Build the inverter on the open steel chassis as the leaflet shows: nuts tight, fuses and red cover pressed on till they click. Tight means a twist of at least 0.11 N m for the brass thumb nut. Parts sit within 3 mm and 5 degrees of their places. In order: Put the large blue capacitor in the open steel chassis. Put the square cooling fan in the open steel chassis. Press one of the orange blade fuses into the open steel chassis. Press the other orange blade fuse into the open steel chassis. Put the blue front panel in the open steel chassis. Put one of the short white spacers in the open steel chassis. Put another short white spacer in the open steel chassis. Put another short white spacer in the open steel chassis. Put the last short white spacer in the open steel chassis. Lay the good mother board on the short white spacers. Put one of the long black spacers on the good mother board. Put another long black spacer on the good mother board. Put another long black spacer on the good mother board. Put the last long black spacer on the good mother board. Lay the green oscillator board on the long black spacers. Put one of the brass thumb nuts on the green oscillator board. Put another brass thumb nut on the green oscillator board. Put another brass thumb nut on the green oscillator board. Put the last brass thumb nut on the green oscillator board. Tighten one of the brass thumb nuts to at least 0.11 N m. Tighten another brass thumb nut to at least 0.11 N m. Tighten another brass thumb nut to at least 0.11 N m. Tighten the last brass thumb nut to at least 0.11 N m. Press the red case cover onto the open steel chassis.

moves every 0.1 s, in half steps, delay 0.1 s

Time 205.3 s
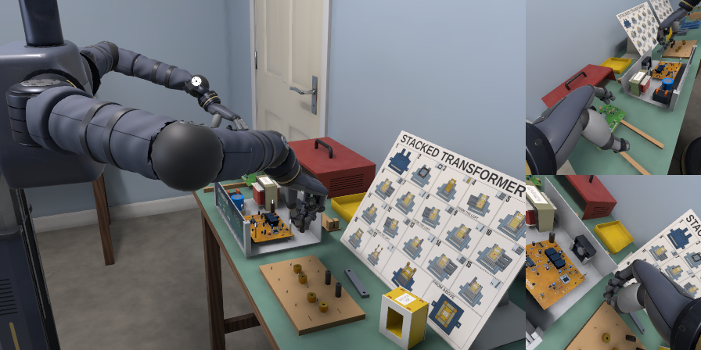C521 R519616491500600500577500564003t515536624i524554626m506556625r490542559l478541554e475547399 L471607598502592460405514527086t515504624i524403625m506403625r490460566l478461559e373544638

R476496566t501507498m500496499r500501499
R485508537
R494508515
Ri499496498r500500499
hold
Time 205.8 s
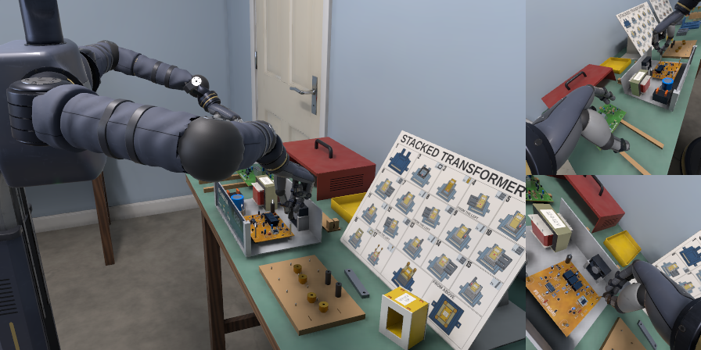C521 R515616504500600500577500563003t515537624i524554626m506555625r490542558l478541553e481548411 L471606598502592460405514527086t515504624i524403625m506403625r490460566l478461559e373543638

hold
hold
hold
hold
R498500500497500495500
R496502501496500491500
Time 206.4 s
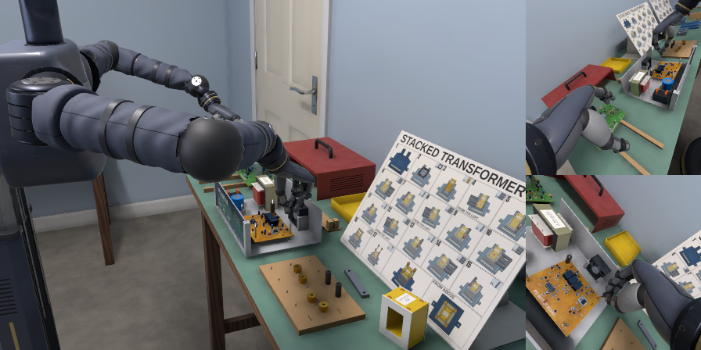C521 R515615504500600500577500564003t515536624i524554625m506555625r490542558l478541553e481548411 L471606598502592460405514527086t515504624i524403625m506403625r490460566l478461559e373543638

R495504503498500491500
R496506501498500493500
R498508500
R500508498
R500506498
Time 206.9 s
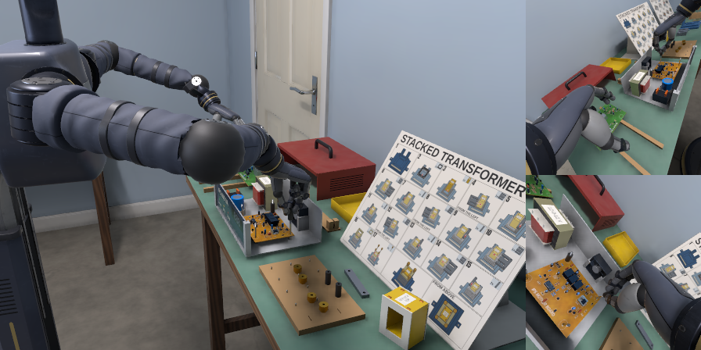C521 R514617504506600497577497564003t515536624i524554625m506555625r490542558l478541553e482549412 L471606598502592460405514527086t515504624i524403625m506403625r490460566l478461559e373543638

hold
hold
hold
R500510500
R500524500
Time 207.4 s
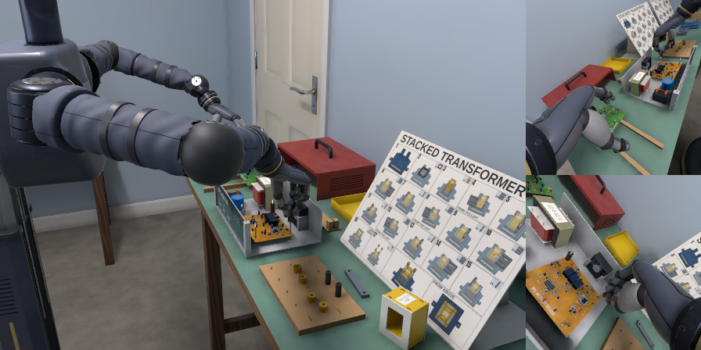C521 R514618504506600497577497564003t515536624i524554625m506555625r490542558l478541553e482550411 L471606598502592460405514527086t515504624i524403625m506403625r490460566l478461559e373543638

R500532500
R500534500
R498526500
R498518500
R500508500500500498500
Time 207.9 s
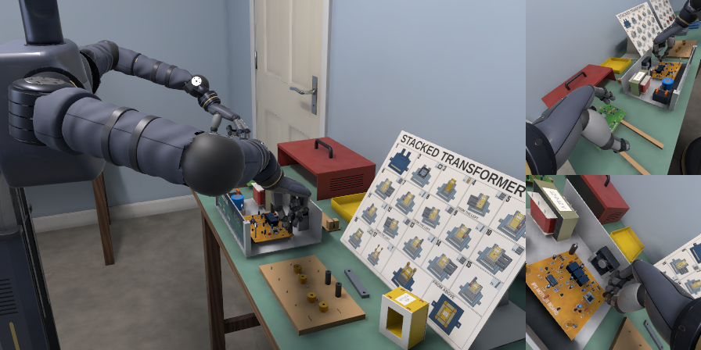C521 R514625504506600497577497563003t515537624i524554625m506555625r490542558l478541553e481554412 L471606598502592460405514527086t515504624i524403625m506403625r490460566l478461559e373543638

Re503496505
hold
hold
R500500500500498500500t500505498i500497499m500497498l500500499
R500500500500496500500t500502500i500499500m500499500l500500499
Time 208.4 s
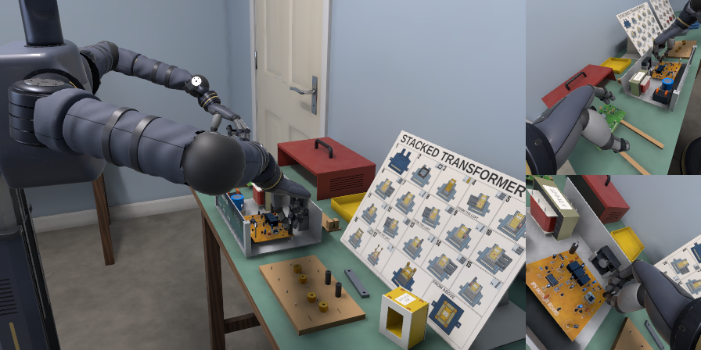C521 R514626504507600497577496564003t515536624i524554625m506555625r490542558l478541553e482554413 L471606598502592460405514527086t515504624i524403625m506403625r490460566l478461559e373543638

Rt500499500i500501500m500501500l500500501
Rt500498500i500502500m500502500l500500501
Rt500497500i500504500m500504500
Rt500496500i500505500m500505500
Rt500497500i500505500m500505500r500500501l501500501
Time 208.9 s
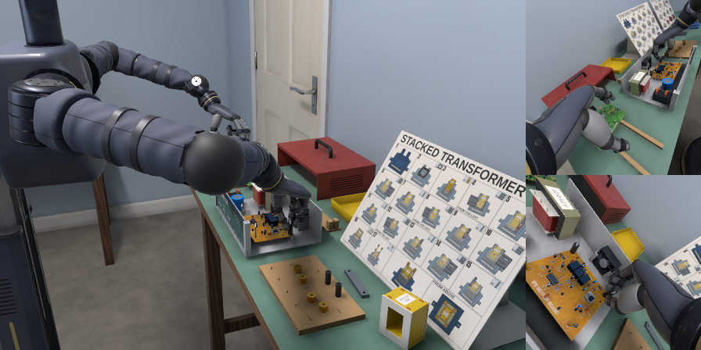C521 R514626504507600497576496565010t515533624i524557625m506558626r490542558l478541553e482554413 L471606598502592460405514527086t515504624i524403625m506403625r490460566l478461559e373543638

Rt500499500r500500502
R500496500t500498500i500504500m500503500r500497504l501498505
R500478500t500496500i500506500m500505500r500497504
R502458492500496500500m500504500r500498504
R514462458500482502500l500500502
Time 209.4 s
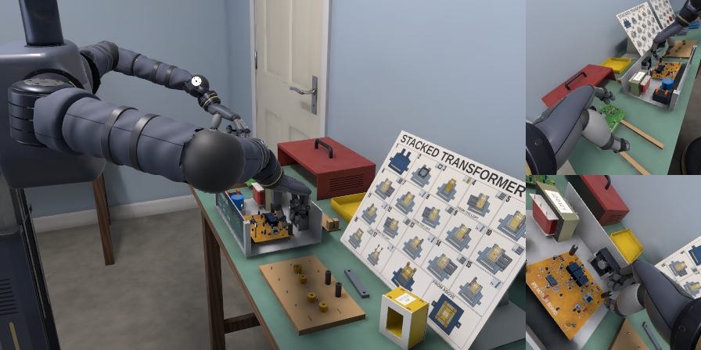C521 R514623504507600497576496565021t514529624i524565625m506565625r490539562l479539558e482553412 L471606598502592460405514527086t515504624i524403625m506403625r490460566l478461559e373543638

R526474426499466506500r500500502e469450433
R530488417501462506500e469450441
R529494423501466504500r500501501e470462454 Le500498502
R528500426500468502500r500501501e472478460 Le500498502
R529500429500466502500r500501501
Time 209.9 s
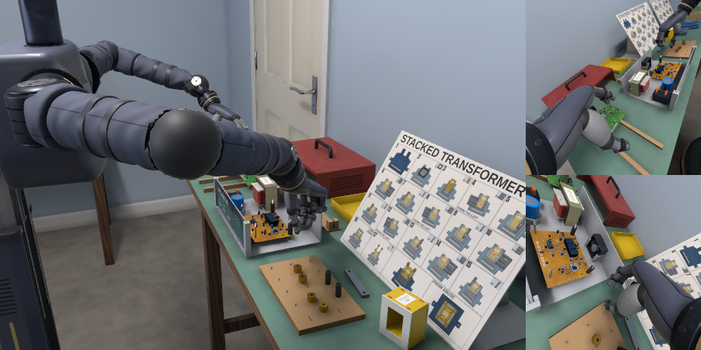C521 R521618485504600499554499584024t514527624i524567625m506567626r490540565l478539559e475542399 L471606598502592460405514527086t515504624i524403625m506403625r490460566l478461559e373543638

R527500428499466504500e474520469
R527500428501466504500r500500501e477540474
R526502424501464504500e478546478
R531504415499460504500e488542491
R529512423499462504500e501528504
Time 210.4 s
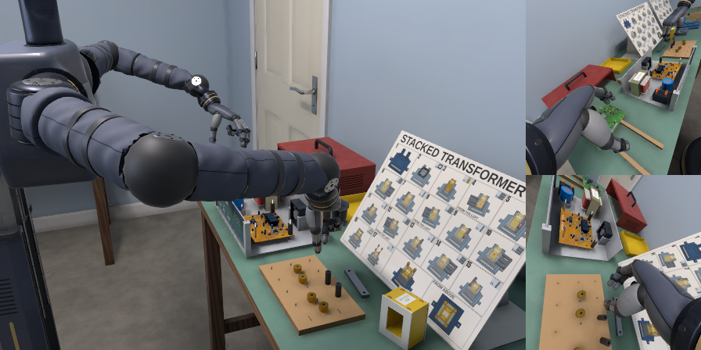C521 R528618464501600500524500597024t514527624i524567625m506567626r490540566l478539559e468548391 L471606598502592460405514527086t515504624i524403625m506403625r490460566l478461559e373543638

R517528457500478502500
R505536487500492500500
R499524498
hold
hold
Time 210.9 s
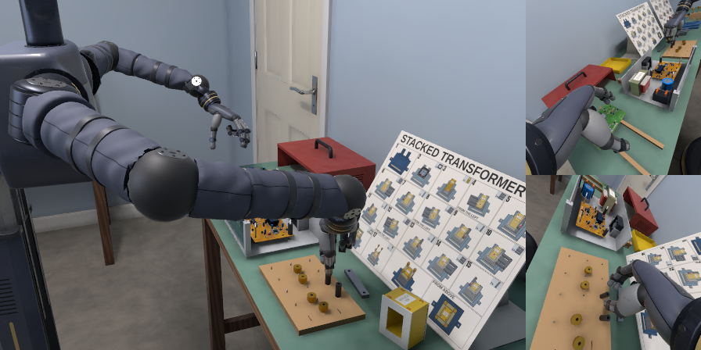C521 R531624456500600500510500600024t514527624i524567625m506567626r490540566l478539559e468554392 L471606598502592460405514527086t515504624i524403625m506403625r490460566l478461559e373543638

hold
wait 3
R501506502t501505500i500495500m500495500
R501512502
R500516502t500505500i500495500m500494500
R500516500t500504500i500495500m500494500
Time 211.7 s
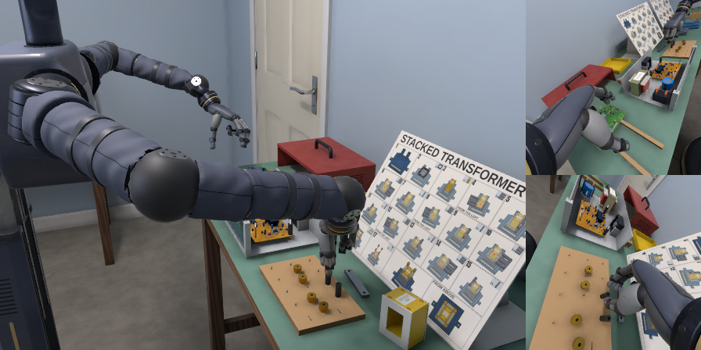C521 R531626456500600500510500600017t515531624i524563625m506563626r490540566l478539559e468554392 L471606598502592460405514527086t515504624i524403625m506403625r490460566l478461559e373543638

R500514500t500504500i500495500m500494500
R500512500t500504500i500495500m500494500
Rt500504500i500495500m500494500
R500502500t500501500i500495500m500495500
Rt500500499m500500499
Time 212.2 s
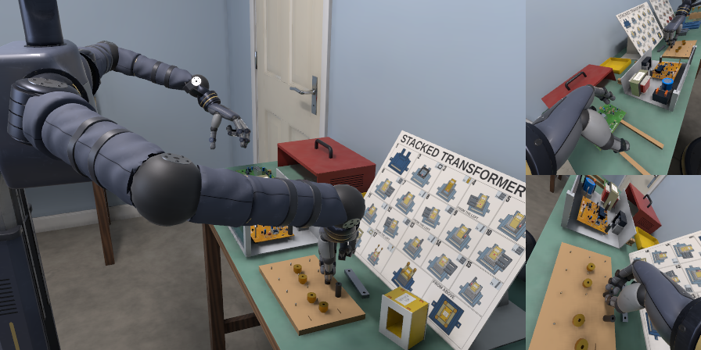C521 R532629456500600500510500600005t515535625i524556626m506555626r490540566l478539559e469556393 L471606598502592460405514527086t515504624i524403625m506403625r490460566l478461559e373543638

Rt500506498i499498499m500497498r500500499
Rt501511497m500496498r500500497l501500497
Rt501508498m500497499
R500498500r500500497
R500488500t500505499i499497499r500500497l500501498
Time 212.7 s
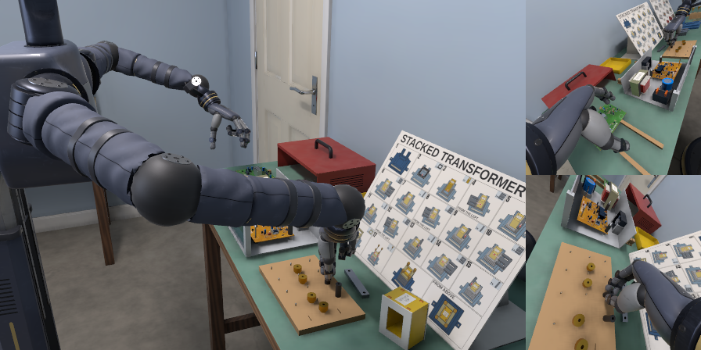C521 R532629456500600500510500600003t515536624i524555626m507554626r490540564l479539557e469556393 L471606598502592460405514527086t515504624i524403625m506403625r490460566l478461559e373543638

R500476502
R497464503
R491458512t500506498r500501499l500500499
R469466544e501476496
R449476576
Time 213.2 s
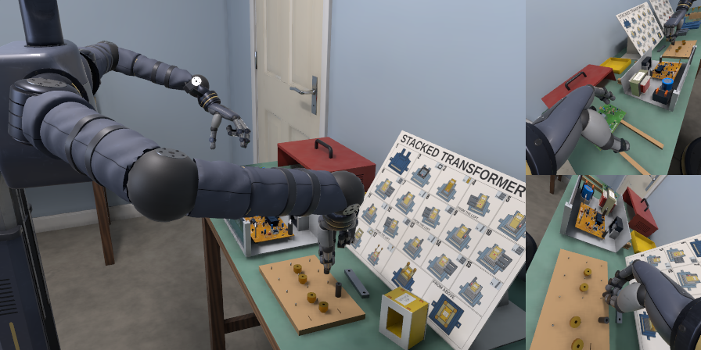C521 R531622457500600500510500600003t515536625i524555626m507554626r490540561l479540555e468553392 L471606598502592460405514527086t515504624i524403625m506403625r490460566l478461559e373543638

R436484596
R430488603
R428490602
R430490603e528486536
R430490603e534480545
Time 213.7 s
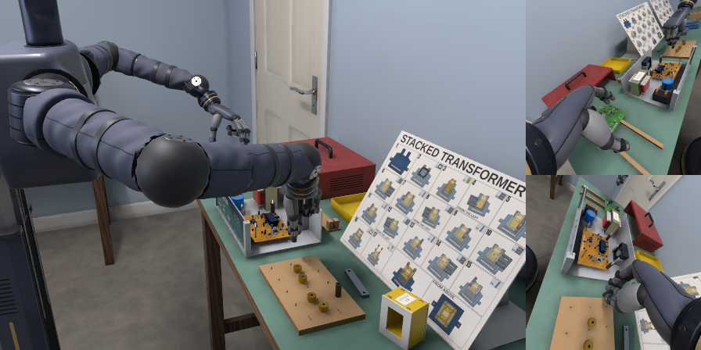C521 R514617483500600499510501600003t515536624i524555626m507554626r490541560l478540554e471550395 L471606598502592460405514527086t515504624i524403625m506403625r490460566l478461559e373543638

R430490603
R428490602
R430490603
R433490597
R438492588e530494573
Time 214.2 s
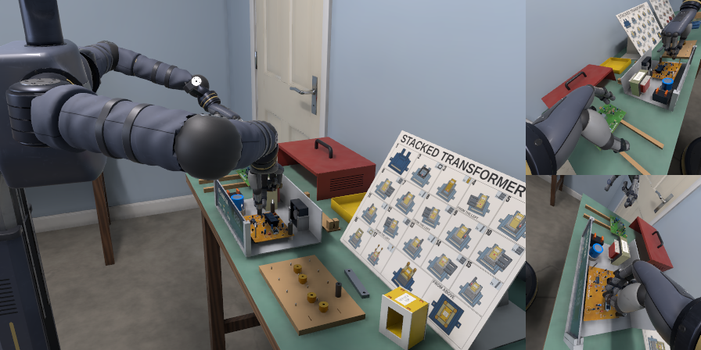C521 R495615511500600499509501600003t515536624i524555626m507554626r490541560l478540554e482547411 L471606598502592460405514527086t515504624i524403625m506403625r490460566l478461559e373543638

R456502562
R475508535
R488508514
hold
hold
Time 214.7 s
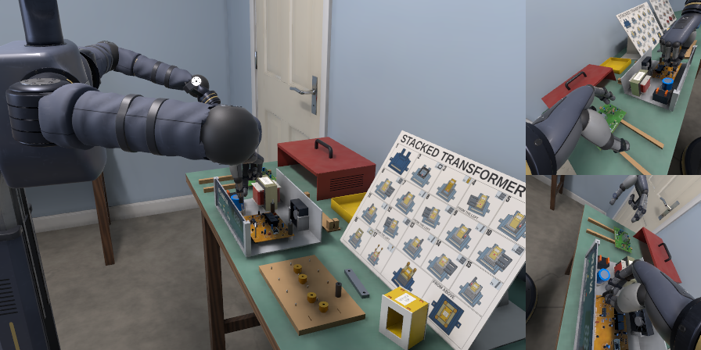C521 R484615526500600499510501600003t515536624i524555626m507554626r490541560l478540554e487547425 L471606598502592460405514527086t515504624i524403625m506403625r490460566l478461559e373543638

R500500500
hold
hold
hold
R500502498504500499500
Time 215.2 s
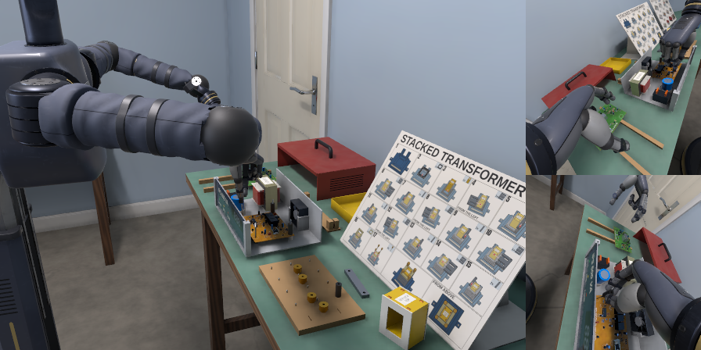C521 R484615526500600500510500600003t515536624i524555626m507554626r490541560l478540554e487547425 L471606598502592460405514527086t515504624i524403625m506403625r490460566l478461559e373543638

R500504498509500498500
R500504498507500498500
R500506498504500499500
R500508500
R500508500
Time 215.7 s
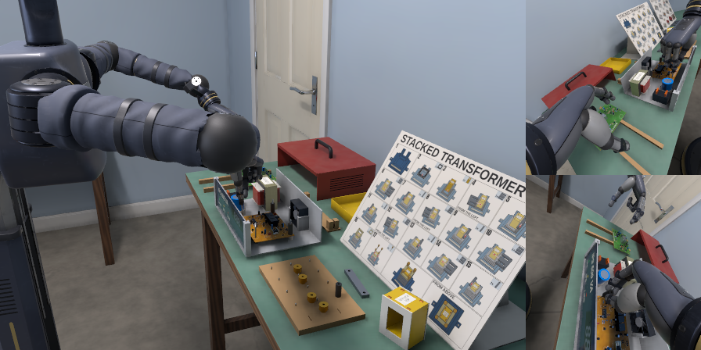C521 R485617526501600505510495599003t515536624i524555626m507554626r490541560l478540554e486550422 L471606598502592460405514527086t515504624i524403625m506403625r490460566l478461559e373543638

hold
Rt499505499r500501499
hold
hold
R500512498503500503500
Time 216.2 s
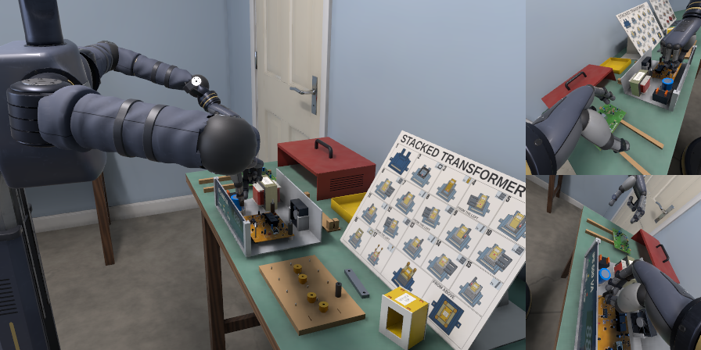C521 R485617526501600505510495599004t515536625i524555626m507554626r490542560l478540554e486550422 L471606598502592460405514527086t515504624i524403625m506403625r490460566l478461559e373543638

R502524499506500508500
R502532499507500512500t500506498
R502534499507500514500m499496498
R502528499506498510500l500501499
R502518499503498505500
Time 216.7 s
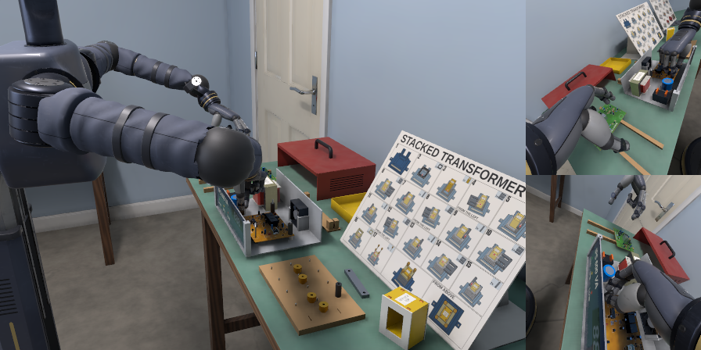C521 R485625526492599510510491599003t515536624i524555626m506553626r490542559l478540554e485555421 L471606598502592460405514527086t515504624i524403625m506403625r490460566l478461559e373543638

R500510500501500502500t500507498r499500499
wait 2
Rm500497499
Rt500505499m500498499
R500500500500498500500t500502500i500499500m500499500
R500500500500496500500t500499500i500501500m500501500
